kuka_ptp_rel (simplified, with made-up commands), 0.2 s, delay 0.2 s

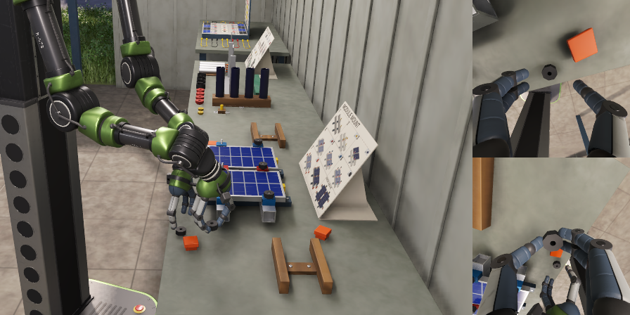R joints 9 11 80 35 -70 118, 577 -237 141, 0 1 -100, -68 -73 0, 21, tips 0 -19 144, 12 19 146, -12 20 146. L joints -37 13 64 38 -59 109, 435 -115 63, 0 1 -100, -5 -100 -1, 69, tips 0 44 145, 12 -42 146, -12 -43 146. Torso joints 837. Base. Camera 952 -1322 845, -26 88 -41, 95 30 5

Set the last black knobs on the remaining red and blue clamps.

R: PTP_REL {A1 0.01, A2 0.03, A3 -0.06, A4 0.01, A5 0.01, A6 -0.02}
R: GRIP(6.2)
L: PTP_REL {A1 0.00, A2 0.04, A3 -0.06, A4 0.01, A5 0.01, A6 -0.01}
L: GRIP(70.1)
